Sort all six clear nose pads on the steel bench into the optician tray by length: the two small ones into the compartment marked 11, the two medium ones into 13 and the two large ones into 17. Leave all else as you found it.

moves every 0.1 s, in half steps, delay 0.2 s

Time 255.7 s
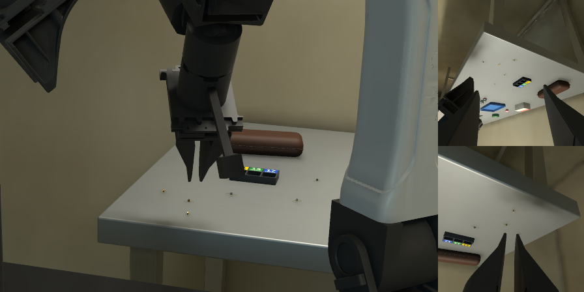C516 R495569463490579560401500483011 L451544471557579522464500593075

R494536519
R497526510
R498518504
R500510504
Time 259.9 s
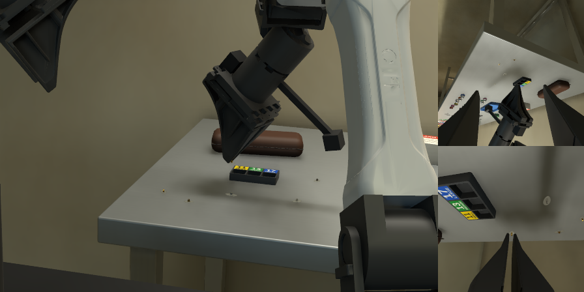C516 R507573499446578532452503412005 L451544471558579522464500593075

R510516519498468500500
R505514507498482500500
R500512504
hold
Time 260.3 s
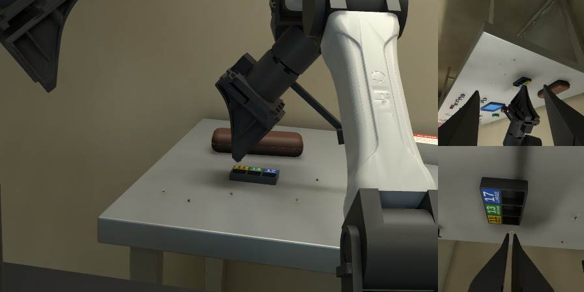C516 R510575505440578517476502403005 L451544471558579522464500593075

hold
hold
R498510496
R498518496500498502500
R498520496
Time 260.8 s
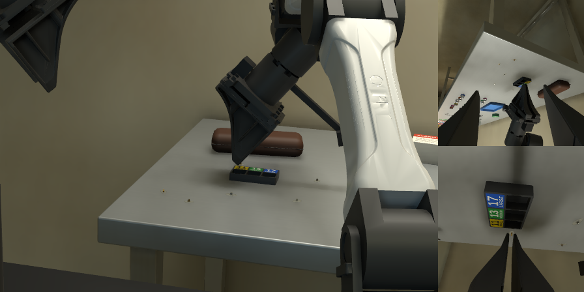C516 R510576506440578516477502403005 L451544471558579522464500593075

R496512500
R498506502
R498502502502500502510
R498502500502500502504
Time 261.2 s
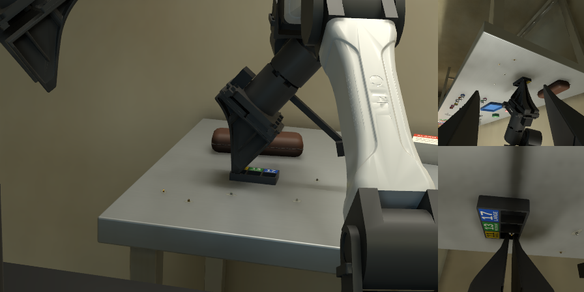C516 R510580505439578515477502403005 L451544471558579522464500593075

hold
hold
hold
hold
